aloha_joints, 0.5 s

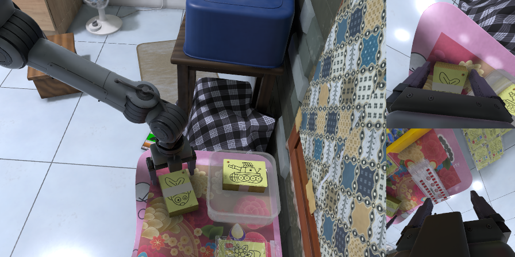R joints 12 -6 -25 75 -2 -88 28, 462 -43 430, 0 0 -100, 0 -100 0, 94. L joints -6 5 11 73 -16 -68 -43, 355 339 295, 0 0 -100, 74 67 0, 94. Torso joints 160. Camera 589 -76 1038, -25 60 -76, 91 41 1
[-0.100, 0.093, 0.196, 1.277, -0.288, -1.179, -0.757, 1.00, 0.211, -0.098, -0.432, 1.311, -0.043, -1.543, 0.485, 1.00, 0.160]

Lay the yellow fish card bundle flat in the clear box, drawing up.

[-0.096, 0.095, 0.194, 1.269, -0.287, -1.175, -0.758, 0.72, 0.211, -0.098, -0.432, 1.311, -0.043, -1.543, 0.485, 1.00, 0.160]
